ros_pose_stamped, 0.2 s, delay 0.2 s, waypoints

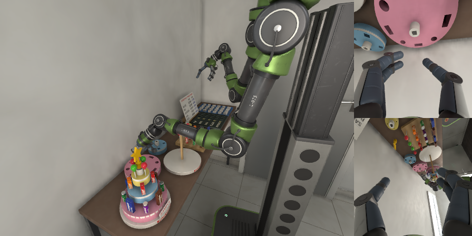R 410 -439 1262, 31 53 -79, -87 50 0, 100, tips 0 -59 146, 12 58 147, -12 58 147. L 643 137 977, 53 -25 -81, 42 91 0, 40, tips 0 29 145, 12 -28 146, -12 -28 146. Base. Camera 172 773 1514, 32 -85 -42, -94 -34 -5
right_pose: {position: {x: 0.4095, y: -0.4393, z: 1.2623}, orientation: {x: -0.473, y: 0.819, z: 0.164, w: 0.282}}
right_gripper: {position: 0.0997}
right_thumb: {thumb_x: 0.0000, thumb_y: -0.0589, thumb_z: 0.1457}
right_index: {index_x: 0.0115, index_y: 0.0579, index_z: 0.1467}
right_middle: {middle_x: -0.0115, middle_y: 0.0579, middle_z: 0.1467}
left_pose: {position: {x: 0.6432, y: 0.1371, z: 0.9767}, orientation: {x: 0.204, y: 0.929, z: -0.066, w: 0.302}}
left_gripper: {position: 0.0397}
left_thumb: {thumb_x: 0.0000, thumb_y: 0.0290, thumb_z: 0.1452}
left_index: {index_x: 0.0115, index_y: -0.0277, index_z: 0.1464}
left_middle: {middle_x: -0.0115, middle_y: -0.0278, middle_z: 0.1464}
base: {forward: 0.0000, left: 0.0000, turn_left: 0.000}

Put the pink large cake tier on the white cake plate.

right_pose: {position: {x: 0.4096, y: -0.4395, z: 1.2622}, orientation: {x: -0.473, y: 0.819, z: 0.162, w: 0.282}}
right_gripper: {position: 0.1001}
right_thumb: {thumb_x: 0.0000, thumb_y: -0.0595, thumb_z: 0.1457}
right_index: {index_x: 0.0115, index_y: 0.0575, index_z: 0.1470}
right_middle: {middle_x: -0.0115, middle_y: 0.0576, middle_z: 0.1470}
left_pose: {position: {x: 0.6458, y: 0.1360, z: 0.9440}, orientation: {x: 0.202, y: 0.930, z: -0.064, w: 0.299}}
left_gripper: {position: 0.0400}
left_thumb: {thumb_x: 0.0000, thumb_y: 0.0294, thumb_z: 0.1456}
left_index: {index_x: 0.0115, index_y: -0.0281, index_z: 0.1464}
left_middle: {middle_x: -0.0115, middle_y: -0.0281, middle_z: 0.1464}
base: {forward: -0.0004, left: 0.0002, turn_left: 0.000}
